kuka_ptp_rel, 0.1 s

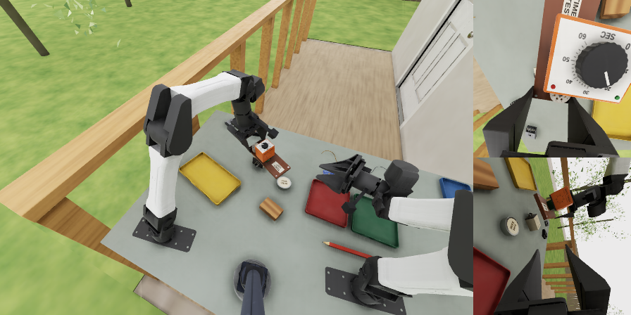R joints -5 -7 158 -42 25 74, 330 -150 136, 48 87 -14, 8 11 99, 47. L joints 24 25 76 69 82 72, 409 75 120, 10 -19 -98, -73 65 -20, 63. Camera -86 20 641, 62 16 -77, 26 -97 0

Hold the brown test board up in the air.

R: PTP_REL {A1 1.78, A2 1.28, A3 -0.47, A4 -2.39, A5 0.64, A6 -0.60}
L: PTP_REL {A1 0.06, A2 -0.31, A3 0.52, A4 0.00, A5 -0.72, A6 5.25}
L: GRIP(53.4)
